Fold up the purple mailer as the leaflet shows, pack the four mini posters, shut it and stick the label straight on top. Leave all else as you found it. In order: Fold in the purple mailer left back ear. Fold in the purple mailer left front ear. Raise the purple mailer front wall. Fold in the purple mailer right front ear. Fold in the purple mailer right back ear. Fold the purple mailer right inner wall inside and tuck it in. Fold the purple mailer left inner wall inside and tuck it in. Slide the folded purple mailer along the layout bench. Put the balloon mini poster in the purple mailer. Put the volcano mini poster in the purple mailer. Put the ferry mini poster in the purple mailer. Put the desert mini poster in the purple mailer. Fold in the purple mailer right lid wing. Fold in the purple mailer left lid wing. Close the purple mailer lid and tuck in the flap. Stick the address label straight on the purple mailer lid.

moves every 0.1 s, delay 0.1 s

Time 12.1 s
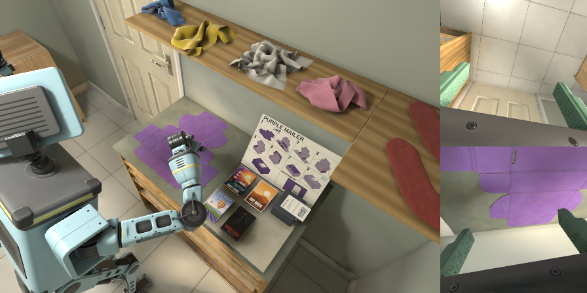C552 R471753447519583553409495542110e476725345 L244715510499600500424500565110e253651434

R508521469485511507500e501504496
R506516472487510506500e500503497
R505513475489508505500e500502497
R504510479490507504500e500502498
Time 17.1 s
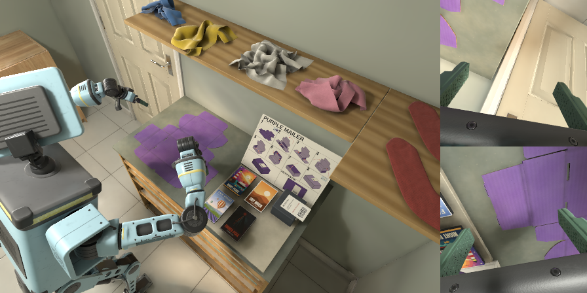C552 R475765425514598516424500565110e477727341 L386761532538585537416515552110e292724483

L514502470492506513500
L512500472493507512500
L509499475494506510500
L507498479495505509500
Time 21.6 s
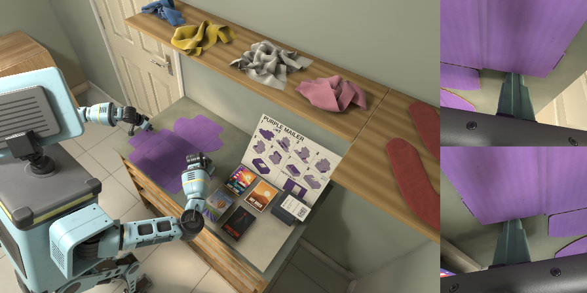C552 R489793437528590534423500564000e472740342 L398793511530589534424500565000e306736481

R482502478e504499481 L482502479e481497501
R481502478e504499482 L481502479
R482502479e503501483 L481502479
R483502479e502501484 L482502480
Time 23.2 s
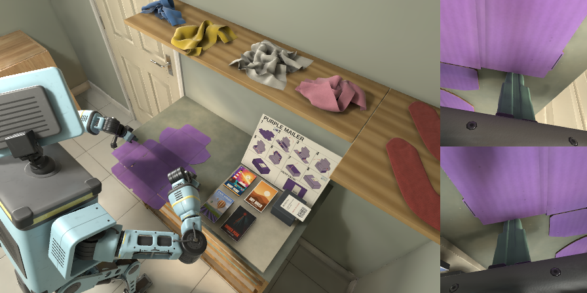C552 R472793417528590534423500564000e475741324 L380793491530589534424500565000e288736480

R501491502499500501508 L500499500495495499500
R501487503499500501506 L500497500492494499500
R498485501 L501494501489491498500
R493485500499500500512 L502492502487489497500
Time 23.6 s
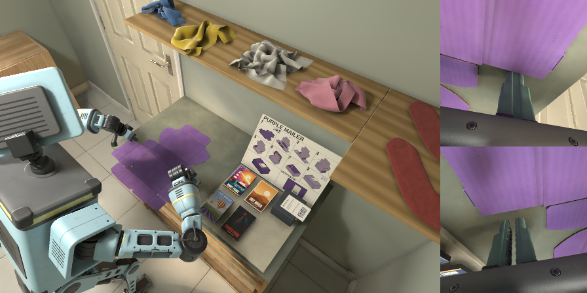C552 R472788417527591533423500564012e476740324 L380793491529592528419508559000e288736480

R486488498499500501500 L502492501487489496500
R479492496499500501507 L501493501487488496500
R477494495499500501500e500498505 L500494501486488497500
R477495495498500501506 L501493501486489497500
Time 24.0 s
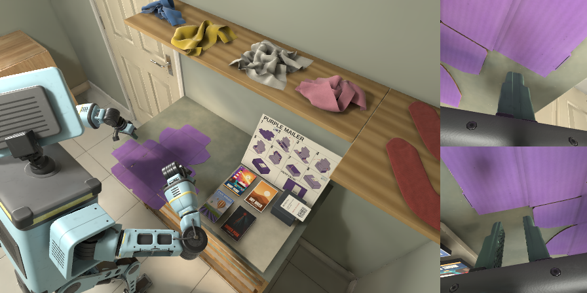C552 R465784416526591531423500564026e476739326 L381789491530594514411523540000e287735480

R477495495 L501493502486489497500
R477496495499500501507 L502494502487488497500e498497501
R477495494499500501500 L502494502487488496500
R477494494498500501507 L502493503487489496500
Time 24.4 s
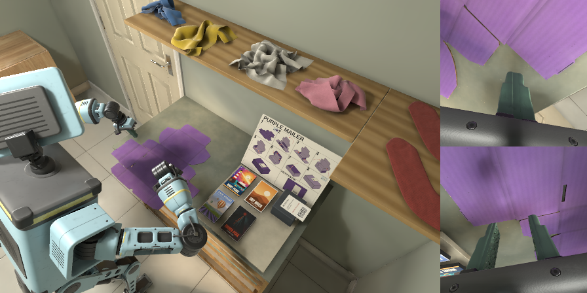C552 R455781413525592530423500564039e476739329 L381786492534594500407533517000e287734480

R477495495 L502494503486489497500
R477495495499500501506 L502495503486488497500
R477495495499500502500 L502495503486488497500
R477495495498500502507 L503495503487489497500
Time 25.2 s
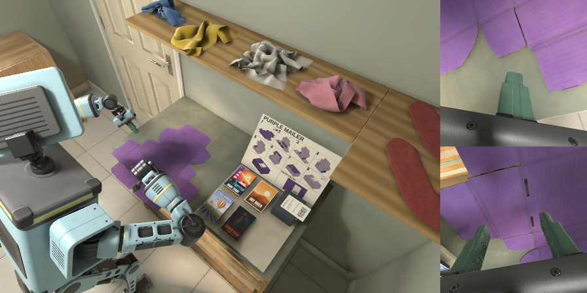C552 R434776409522594526423500564066e473741338 L384781495548584476414540468000e286736479

R477496498499500501500e497491520 L504496504487489497500
R476498500498500501507e497488522 L503496504487488496500
R476499502498500501500e496487523 L503496504486488496500
R476499503499500501507e495487524 L503495505486489497500
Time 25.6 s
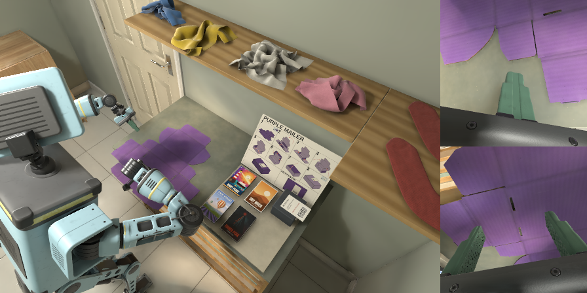C552 R423775408521595524423500564079e472738347 L385779497557576469424536446000e286737479

R476500503499500501500e493488524 L504496504487489497500
R476500504499500501506e492487525 L504495504487488496500
R476500505499500501500e491485525 L503494505487488496500
R476501504498500502507e490486524 L503496504486489497500
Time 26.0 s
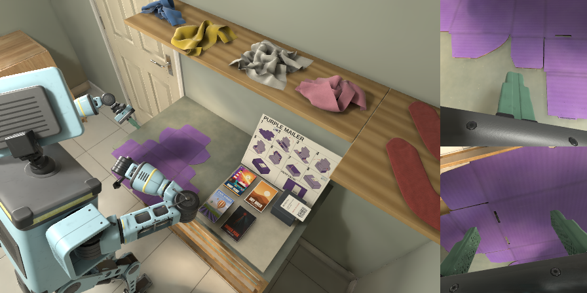C552 R413775410520595523423500564092e469732358 L387777499567566466437526427000e285739478

R477499504e489484523 L503494504486489497500
R477500504499500501505e488486523 L503496504487488497500
R479500504499500501500e487492520 L503495504488489497500
R481500503499500501503 L503496503488490497500
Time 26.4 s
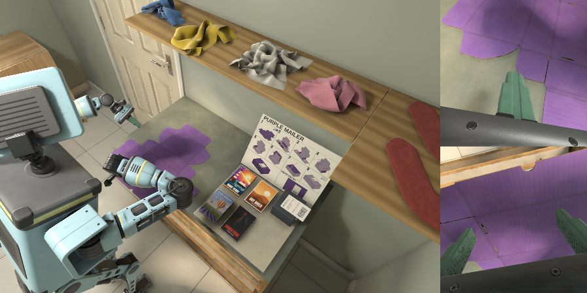C552 R402775412518596521424500564104e464725369 L388775501576555466452512413000e283741477

R484500503 L503496503491492497500
R487500503499500501500 L501499502494495498500
R491500502 L501499501497497499500
R493500501500500500503 L501499501498498499500
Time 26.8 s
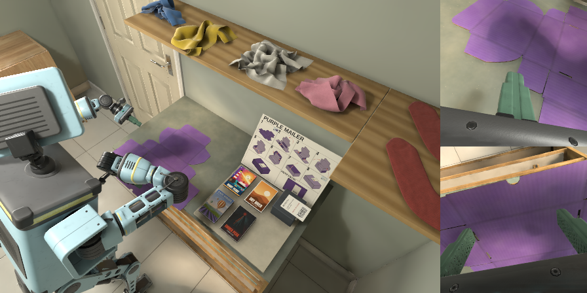C552 R396775413517597520424500564107e459726375 L389774502581548468462502408000e282743476

R495500501500500500500e497495504 L501499500498498499500
R496500501e498492504 L501499500498498500500
Re499494502
L500501500499500500500
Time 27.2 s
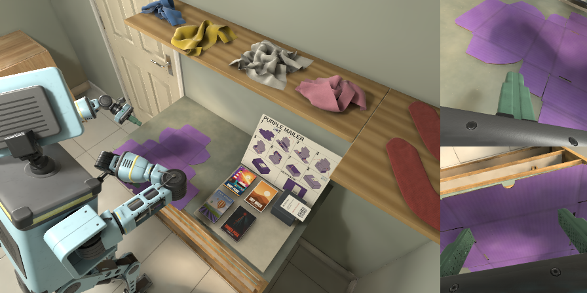C552 R393775414517597520424500564110e457724377 L389773502582547469465500407000e281743475

hold
hold
R501503502502500499500 L505506500500500499500
R502507504504500497500 L510513500500501498500
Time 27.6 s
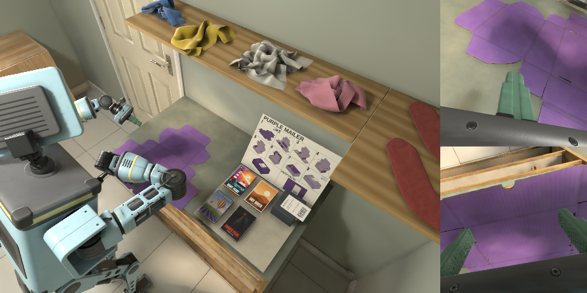C552 R394775414517596520424500564110e457723377 L389773502583546468464499407000e281743475

R505512507507499494500 L516520501499502497500
R507517510510499491500 L520523501498502496500
R508520512512500490500 L517521500498502497500
R508520512512501490500 L511514500499501498500
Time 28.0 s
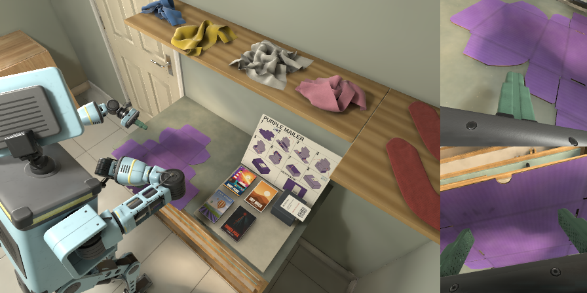C552 R396781417527591532423500564110e455725378 L397782502584542465462499408000e290749474

R506517509510500492500 L505506500
R504514506508500494500 L502502500
R502511503e496503503
R501511501501500499500
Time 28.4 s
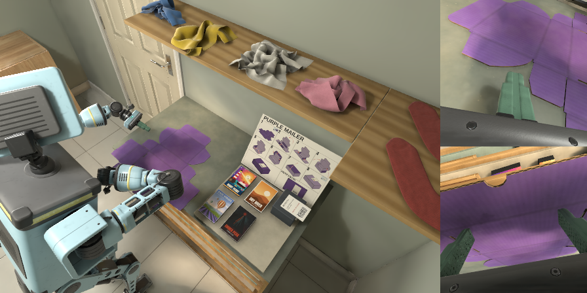C552 R398789421537582543424500565110e452729380 L399785502584540464461499408000e294751473

R501510501
R500510500 L500500500
R500511500 L506503497
R500511500 L513507493
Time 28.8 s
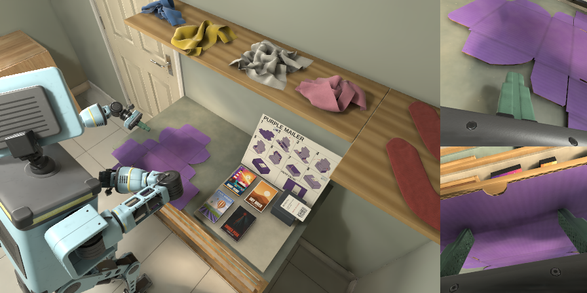C552 R399793421537582544424500565109e451731380 L399785502584541464461499408000e294751474

L518509490
R500502500 L521509489
L520507489e513502499
L518504490
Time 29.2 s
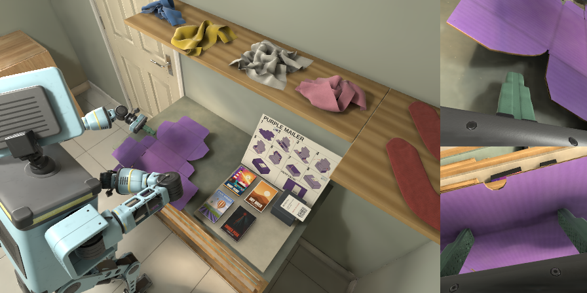C552 R399795421537582544424500565109e451732380 L407789498584541464461499408000e299754472

L517501492
R500499500 L517501491
R501494500502500498500 L515501492
R502488502504500497500 L513501493
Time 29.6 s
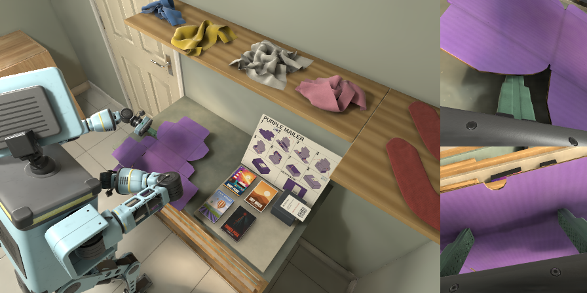C552 R399795421537582544424500565110e451732380 L415790494584540464461499408000e305754472

R503484504504500496500e499489505 L508500497
R505484506505500495500
R511488512507500494500
R518493519509500492500 L499500500
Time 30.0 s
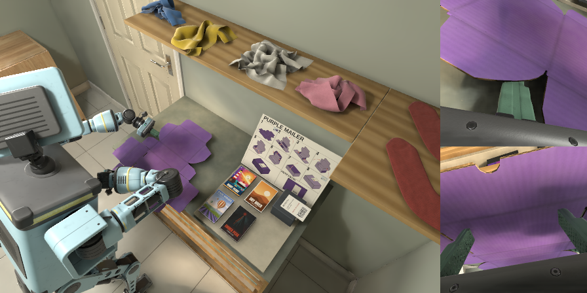C552 R401788424542575550423500564110e451729381 L418790493584541464461499408000e308755472

R524497525511500491500e502490501
R526500528511500491500
R522502524509500493500
R515504516506500495500
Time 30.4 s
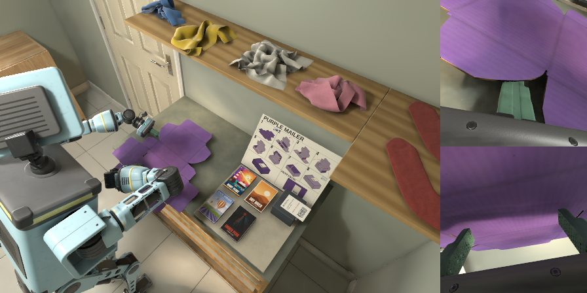C552 R411787435551561561424500565110e451725382 L418790493584541464461499408000e307755472

R508507508503499497500
R504510504
R502512502e498504501
R501512501
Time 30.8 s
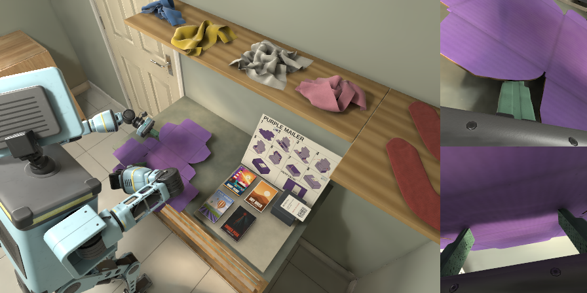C552 R414790438553556564423500564110e452727381 L418790493584541464461499408000e307755472

R501510500499500500500
hold
hold
hold
R500510498 L502497496499501497500
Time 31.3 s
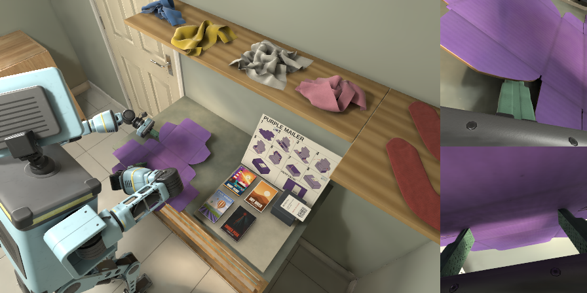C552 R415791439554554565423499564110e451728382 L417790492584541464461499408000e307755472

R500511498 L503495491498503494500
L503493489496505493500
L502491489495507492500
L501488489495509491500
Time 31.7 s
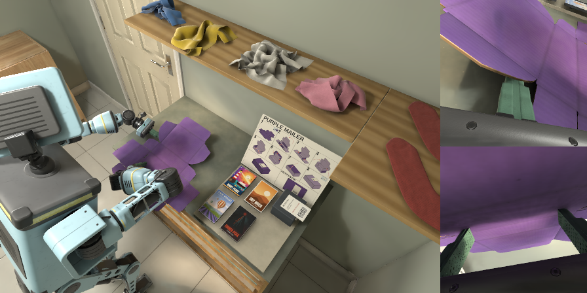C552 R414791439554553565423499564110e451728382 L418788491586534461458500409000e308757470

L499486489496511491500
L495481487496513493500
L492477484496516495500
L488476481498516498500
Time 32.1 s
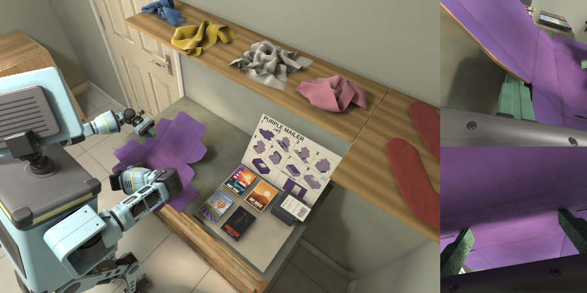C552 R414791439554553565423499564110e451728382 L416782487582521447445500416000e312757470

L485477479500515500500
R501511498 L482480477502512502500e485490508
L481485476504509504500e477491508
L479490475505505505500e471494505
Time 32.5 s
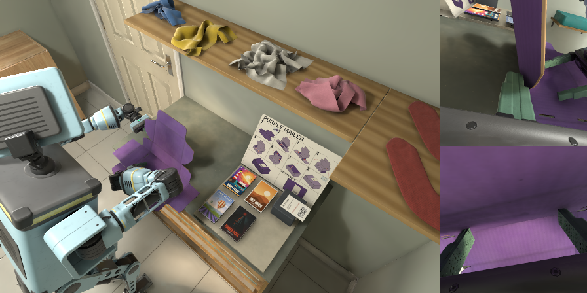C552 R414791439554553565423499564110e451728382 L409772479569521431429500429000e309754472

L478495474505502506500e466495503
L478500475507499507500
L479504476508497507500
L482506480506497506500
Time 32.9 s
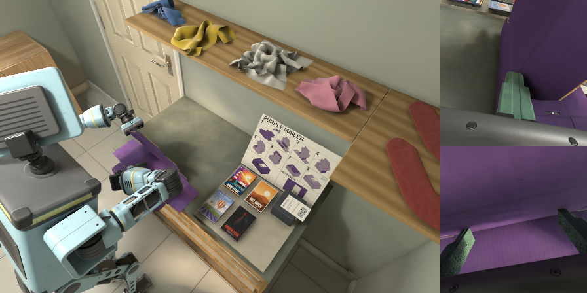C552 R414791439554553565423499564110e451728382 L400769467564534431427500432000e295751474

L487507486504498505500
L494503498503498504500
L499498510502497503500
L500496521502495503500
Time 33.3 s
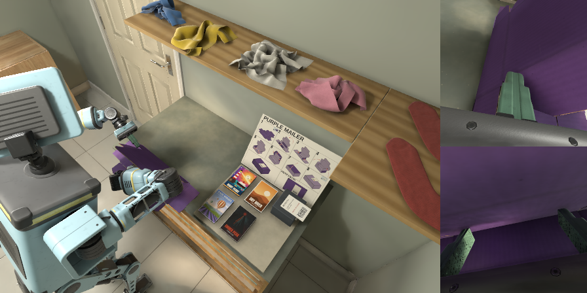C552 R414791439554553565423499564110e451728382 L394771462564544437430500428000e286748474

L499496527503493504500
L493498530504492505500
L487501531504491506500
L482502534504490506500
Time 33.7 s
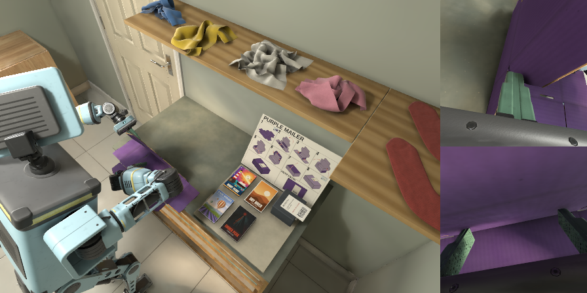C552 R414791439554553565423499564110e451728382 L393770472567551446438500422000e284744476

L482506535504489506500
L496520533504489506500
L512534530504490507500e515503503
L521538524503491507500
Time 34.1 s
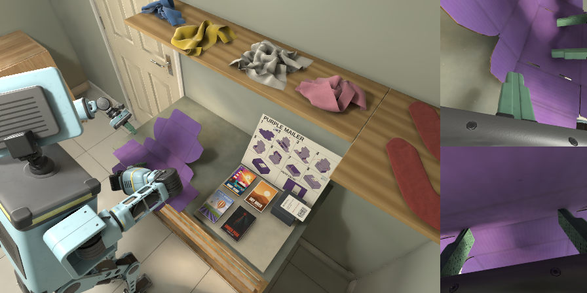C552 R414791439554553565423499564110e451728382 L387774487570560461451500413000e279740476

L523535517503492505500
L525526500502495503500
L525514485
L514500479
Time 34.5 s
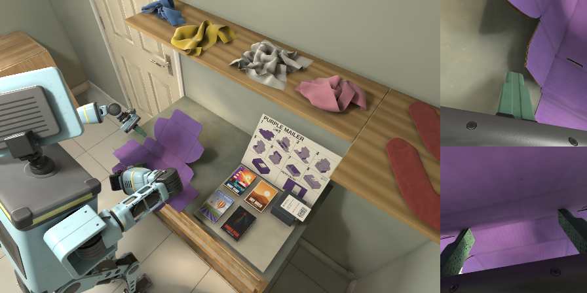C552 R414791439554553565423499564110e451728382 L396788493569566470461499408000e289744476

L500489478
L490485478500501499500
L485485476499503498500
L488488474497505497500
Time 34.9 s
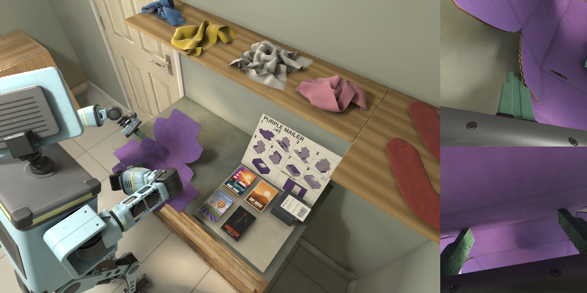C552 R414791439554553565423499564110e451728382 L397785483569566471461500408000e286744476

L494491472496507495500
L504495472496509493500e499505498
L513497473495510492500
L521501476495510492500
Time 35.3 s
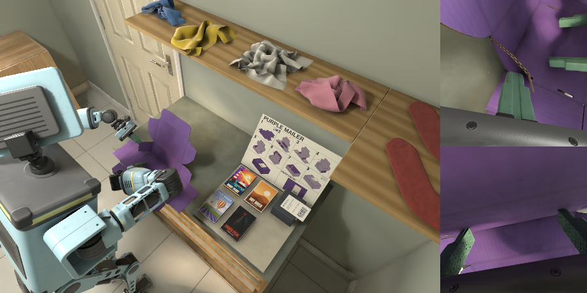C552 R414791439554553565423499564110e451728382 L395780471570559461452499412000e282744475

L525504480496509493500
L528508487498505496500
L530510494
L526512499
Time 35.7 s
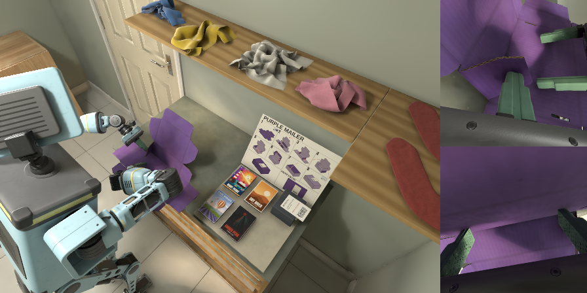C552 R414791439554553565423499564110e451728382 L405781462570550450442500419000e291751474

L520512502499500500500
L511508502
L504503502500500500500
hold
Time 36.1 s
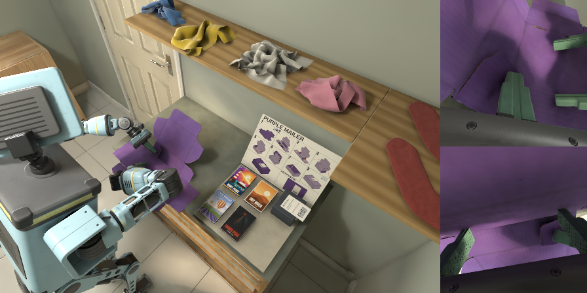C552 R414791439554553565423499564110e451728382 L413786462570549449441499419000e300754473

L500501501
hold
hold
L501502501
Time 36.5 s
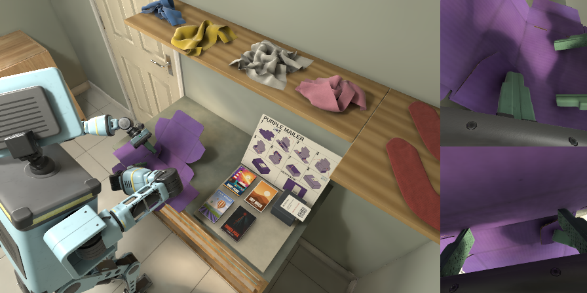C552 R414791439554553565423499564110e451728382 L413786462570550449442500419000e300754473

L501502502
hold
hold
hold
